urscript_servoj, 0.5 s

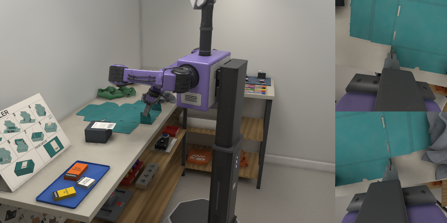R joints 84 53 77 132 -98 -93 99, 419 -141 65, 35 -1 -94, 23 -97 10, 2. L joints 95 26 69 128 -82 -104 150, 370 65 65, 31 16 -94, 23 -97 -9, 2. Torso joints 788. Base. Camera -544 1547 768, 43 -82 -37, -88 -47 1
servoj([1.4670, 0.9187, 1.3520, 2.3083, -1.7034, -1.6282, 1.7307]) # right
rq_move(250) # right
servoj([1.6616, 0.4499, 1.1963, 2.2262, -1.4239, -1.8073, 2.6178]) # left
rq_move(250) # left
set_torso([0.788])
set_base([0.000, 0.000, 0.0000])

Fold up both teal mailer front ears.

servoj([1.5367, 0.7337, 1.3798, 2.0466, -1.1205, -1.8108, 1.6273]) # right
rq_move(254) # right
servoj([1.5948, 0.6121, 1.3172, 2.1175, -1.0873, -1.7191, 2.2229]) # left
rq_move(255) # left
set_torso([0.790])
set_base([0.000, 0.000, 0.0004])
